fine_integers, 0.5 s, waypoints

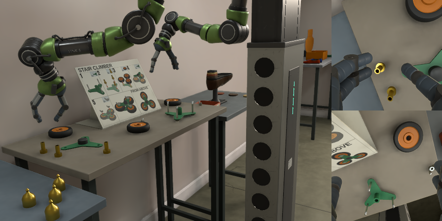R 503 -199 205, 0 0 -100, -32 -95 0, 126, tips 0 -75 146, 12 74 147, -12 74 147. L 518 479 114, 28 7 -96, -43 -88 -20, 41, tips 0 30 146, 12 -28 147, -12 -28 147. Base. Camera -470 1143 398, 57 -79 -24, -81 -58 -4
50268,-19863,20477,30994,-5090,16,12610,0,-7485,14559,1151,7364,14674,-1152,7363,14674,51826,47905,11422,-28916,6989,-3915,4081,0,2954,14555,1152,-2837,14698,-1151,-2837,14698,0,0,0

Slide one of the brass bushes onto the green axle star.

50278,-19849,20485,30993,-5090,11,12610,0,-7483,14560,1151,7360,14675,-1152,7360,14675,43929,50614,9025,-31214,-2255,-540,4217,0,3053,14575,1151,-2895,14714,-1151,-2895,14714,2,-1,-1
